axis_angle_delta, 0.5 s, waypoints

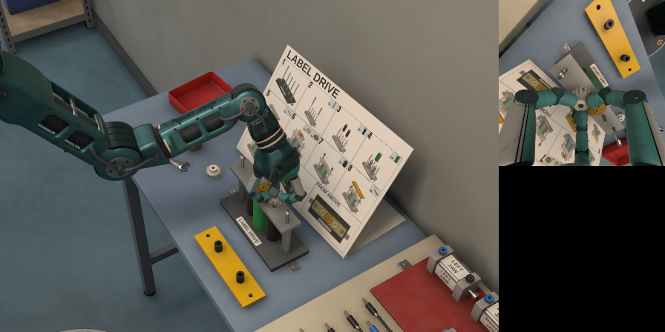R 540 -189 155, 1 0 -100, -36 93 0, 15, tips 0 -17 135, 13 7 134, -14 8 135. Base. Camera -37 -922 1263, 39 56 -74, 82 -57 1

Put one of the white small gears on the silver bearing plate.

position: -0.1 0.1 -1.1; rotation: -0.01 0.01 1.00 6.3; gripper: 0.1; thumb: 0.0 0.3 -0.2; index: -0.3 -0.2 -0.2; middle: 0.2 -0.3 -0.1
base: 0.0 0.0 0.0
